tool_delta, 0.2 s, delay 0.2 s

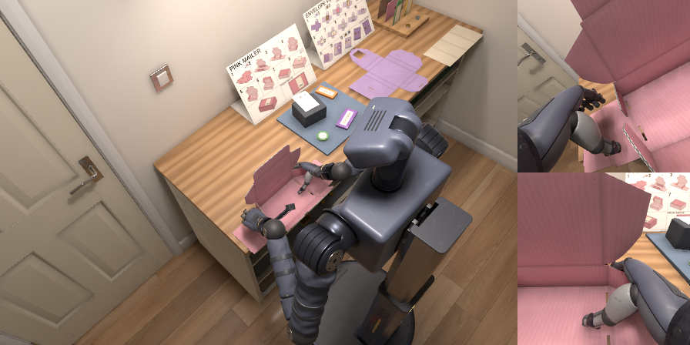R 10 1346 884, -61 77 -19, -43 -13 89, 83, tips 22 -4 124, 21 94 126, 4 94 125, -10 96 121, -27 94 107. L -134 1308 681, 0 98 19, 71 14 -69, 79, tips 16 0 124, 21 -94 126, 4 -94 126, -12 -94 122, -27 -93 108. Base. Camera 2184, -9 82 57, 99 11 0

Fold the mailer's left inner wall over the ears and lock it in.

R491496509500499501498t493503501i500500500m500501500r497494501l500498501 L453540498523487510517t499512499i500488499m500487500r500488500l500489495 B500500500
